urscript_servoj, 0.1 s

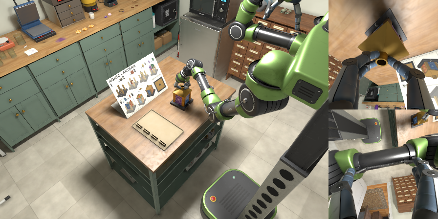R joints -4 77 128 -3 115 2, 275 -203 1552, 0 0 -100, 100 0 0, 126, tips 0 -75 146, 12 74 147, -12 74 147. L joints -24 29 75 -34 -85 -94, 673 4 1018, 20 -21 -96, 53 85 -8, 16, tips 0 16 144, 12 -16 146, -12 -18 146. Torso joints 756. Base. Camera -106 806 2025, 52 -42 -74, -66 -75 -3
servoj([-0.0724, 1.3442, 2.2423, -0.0508, 2.0004, 0.0345]) # right
rq_move(0) # right
set_thumb([0.000, -0.075, 0.146]) # right
set_index([0.012, 0.074, 0.147]) # right
set_middle([-0.012, 0.074, 0.147]) # right
servoj([-0.4230, 0.5101, 1.3138, -0.5867, -1.4824, -1.6415]) # left
rq_move(223) # left
set_thumb([0.000, 0.016, 0.144]) # left
set_index([0.012, -0.016, 0.146]) # left
set_middle([-0.012, -0.018, 0.146]) # left
set_torso([0.756])
set_base([0.000, 0.000, 0.0000])

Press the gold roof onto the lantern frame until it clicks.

servoj([-0.4229, 0.5066, 1.2991, -0.5876, -1.4665, -1.6310]) # left
rq_move(253) # left
set_thumb([0.000, -0.008, 0.131]) # left
set_index([0.012, 0.005, 0.136]) # left
set_middle([-0.012, 0.006, 0.136]) # left
